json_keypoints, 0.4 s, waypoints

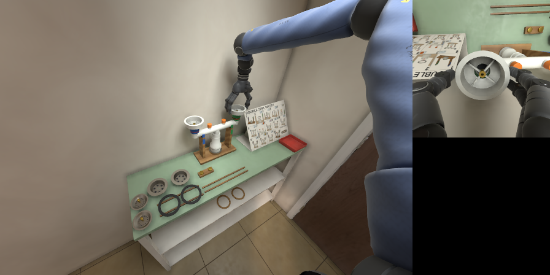R 915 -324 320, 0 1 -100, -27 96 1, 110, tips 0 -67 177, 15 66 178, -15 66 178. Base. Head -8 38. Camera 143 -18 719, 78 -10 -62, -13 -99 0
{"arm": {"points": [914.6, -325.7, 439.8, 932.0, -387.0, 319.0, 897.2, -261.4, 320.6], "thumb": [0.0, -67.1, 176.6], "index": [15.2, 65.9, 178.3], "middle": [-15.2, 65.7, 178.2]}, "base": [0.0, 0.0, 0.000], "head": [-0.134, 0.663]}

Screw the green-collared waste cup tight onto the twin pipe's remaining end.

{"arm": {"points": [916.4, -323.1, 439.7, 974.3, -351.9, 319.3, 857.6, -292.7, 320.1], "thumb": [0.0, -66.6, 176.5], "index": [15.2, 66.6, 178.2], "middle": [-15.2, 66.4, 178.2]}, "head": [-0.132, 0.663]}
